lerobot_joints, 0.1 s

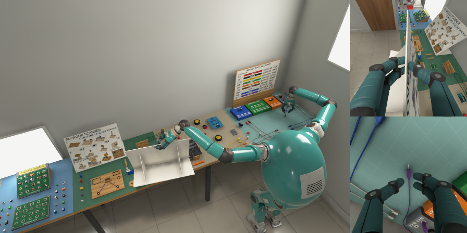R joints 80 89 -51 93 95 -90 -19, 508 -422 885, -1 0 -100, 71 70 0, 18, tips 0 -18 145, 12 17 146, -12 17 147. L joints 81 134 -53 72 -103 73 -40, 288 849 1217, 16 77 -62, 98 -19 2, 0, tips 0 6 144, 12 -10 145, -12 -5 146. Torso joints 397. Base. Camera -693 980 2305, 73 -20 -66, -33 -94 -8
{"right_j1.pos": 80.1, "right_j2.pos": 89.0, "right_j3.pos": -51.1, "right_j4.pos": 93.5, "right_j5.pos": 94.9, "right_j6.pos": -90.4, "right_j7.pos": -18.9, "right_grip.pos": 14, "right_thumb_x.pos": 0.0, "right_thumb_y.pos": -17.9, "right_thumb_z.pos": 145.2, "right_index_x.pos": 11.5, "right_index_y.pos": 17.0, "right_index_z.pos": 146.4, "right_middle_x.pos": -11.5, "right_middle_y.pos": 17.5, "right_middle_z.pos": 146.8, "left_j1.pos": 80.9, "left_j2.pos": 134.4, "left_j3.pos": -53.5, "left_j4.pos": 71.8, "left_j5.pos": -102.9, "left_j6.pos": 73.2, "left_j7.pos": -40.0, "left_grip.pos": 0, "left_thumb_x.pos": 0.0, "left_thumb_y.pos": 6.0, "left_thumb_z.pos": 144.1, "left_index_x.pos": 11.5, "left_index_y.pos": -10.4, "left_index_z.pos": 145.2, "left_middle_x.pos": -11.5, "left_middle_y.pos": -5.0, "left_middle_z.pos": 146.0, "t1.pos": 397.0, "forward.pos": 0.0, "left.pos": 0.0, "turn_left.pos": 0.0}

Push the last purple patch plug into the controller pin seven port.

{"right_j1.pos": 80.4, "right_j2.pos": 89.1, "right_j3.pos": -51.9, "right_j4.pos": 93.3, "right_j5.pos": 95.1, "right_j6.pos": -90.0, "right_j7.pos": -19.1, "right_grip.pos": 14, "right_thumb_x.pos": 0.0, "right_thumb_y.pos": -18.0, "right_thumb_z.pos": 145.2, "right_index_x.pos": 11.5, "right_index_y.pos": 17.1, "right_index_z.pos": 146.4, "right_middle_x.pos": -11.5, "right_middle_y.pos": 16.6, "right_middle_z.pos": 146.9, "left_j1.pos": 80.9, "left_j2.pos": 134.4, "left_j3.pos": -53.4, "left_j4.pos": 72.0, "left_j5.pos": -103.0, "left_j6.pos": 73.3, "left_j7.pos": -39.8, "left_grip.pos": 0, "left_thumb_x.pos": 0.0, "left_thumb_y.pos": -20.2, "left_thumb_z.pos": 127.9, "left_index_x.pos": 11.5, "left_index_y.pos": 8.5, "left_index_z.pos": 135.3, "left_middle_x.pos": -11.5, "left_middle_y.pos": 24.0, "left_middle_z.pos": 127.0, "t1.pos": 397.7, "forward.pos": 0.0, "left.pos": 0.1, "turn_left.pos": 0.0}
